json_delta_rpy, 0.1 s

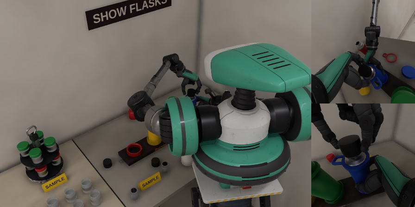R 545 34 94, 0 72 -69, 100 0 0, 52, tips 16 12 125, 24 78 126, 6 80 125, -10 43 56, -22 41 51. L 546 37 217, -1 1 -100, -5 100 1, 48, tips 15 -14 124, 23 -78 126, 6 -76 126, -10 -41 59, -22 -40 53. Base. Camera -723 358 1116, 80 -8 -60, -13 -99 -3

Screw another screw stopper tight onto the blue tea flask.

{"right": {"grip": 0.39}, "left": {"position": {"x": 0.1, "y": -0.1, "z": -0.5}, "rotation": {"roll": 0.0, "pitch": -0.1, "yaw": 11.3}, "grip": 0.59, "thumb": {"thumb_x": 0.0, "thumb_y": -0.9, "thumb_z": 0.0}, "middle": {"middle_x": -0.4, "middle_y": 1.0, "middle_z": 0.4}, "ring": {"ring_x": 0.0, "ring_y": 0.9, "ring_z": 0.6}}}
